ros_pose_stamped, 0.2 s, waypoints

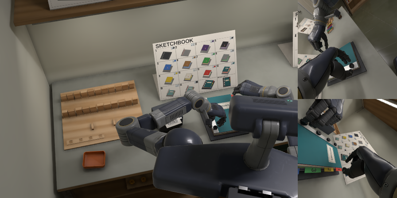R 659 27 96, 38 41 -83, 4 89 45, 9, tips 15 30 124, 15 64 126, 6 44 74, -10 40 66, -21 39 60. L 478 114 80, 0 1 -100, -51 86 1, 26, tips 15 -26 124, 24 -67 126, 7 -67 125, -10 -40 66, -21 -39 59. Base. Camera -494 141 1422, 61 18 -77, 23 -97 -4
right_pose: {position: {x: 0.6588, y: 0.0269, z: 0.0964}, orientation: {x: 0.064, y: 0.954, z: 0.226, w: 0.184}}
right_gripper: {position: 0.0091}
right_thumb: {thumb_x: 0.0149, thumb_y: 0.0296, thumb_z: 0.1242}
right_index: {index_x: 0.0152, index_y: 0.0636, index_z: 0.1255}
right_middle: {middle_x: 0.0064, middle_y: 0.0438, middle_z: 0.0741}
right_ring: {ring_x: -0.0096, ring_y: 0.0400, ring_z: 0.0662}
right_little: {little_x: -0.0213, little_y: 0.0393, little_z: 0.0596}
left_pose: {position: {x: 0.4781, y: 0.1135, z: 0.0797}, orientation: {x: 0.264, y: -0.965, z: -0.004, w: 0.001}}
left_gripper: {position: 0.0258}
left_thumb: {thumb_x: 0.0152, thumb_y: -0.0264, thumb_z: 0.1243}
left_index: {index_x: 0.0236, index_y: -0.0670, index_z: 0.1257}
left_middle: {middle_x: 0.0066, middle_y: -0.0673, middle_z: 0.1254}
left_ring: {ring_x: -0.0100, ring_y: -0.0397, ring_z: 0.0659}
left_little: {little_x: -0.0213, little_y: -0.0388, little_z: 0.0594}
base: {forward: 0.0000, left: 0.0000, turn_left: 0.000}

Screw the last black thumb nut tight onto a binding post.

right_pose: {position: {x: 0.6588, y: 0.0270, z: 0.0967}, orientation: {x: 0.064, y: 0.954, z: 0.226, w: 0.185}}
right_thumb: {thumb_x: 0.0149, thumb_y: 0.0299, thumb_z: 0.1242}
right_index: {index_x: 0.0155, index_y: 0.0637, index_z: 0.1257}
right_middle: {middle_x: 0.0064, middle_y: 0.0437, middle_z: 0.0741}
right_ring: {ring_x: -0.0096, ring_y: 0.0400, ring_z: 0.0658}
right_little: {little_x: -0.0211, little_y: 0.0393, little_z: 0.0597}
left_pose: {position: {x: 0.4778, y: 0.1135, z: 0.0795}, orientation: {x: 0.266, y: -0.964, z: -0.006, w: 0.002}}
left_gripper: {position: 0.0260}
left_thumb: {thumb_x: 0.0153, thumb_y: -0.0262, thumb_z: 0.1243}
left_index: {index_x: 0.0236, index_y: -0.0670, index_z: 0.1256}
left_middle: {middle_x: 0.0065, middle_y: -0.0674, middle_z: 0.1253}
left_ring: {ring_x: -0.0101, ring_y: -0.0398, ring_z: 0.0657}
left_little: {little_x: -0.0208, little_y: -0.0388, little_z: 0.0597}
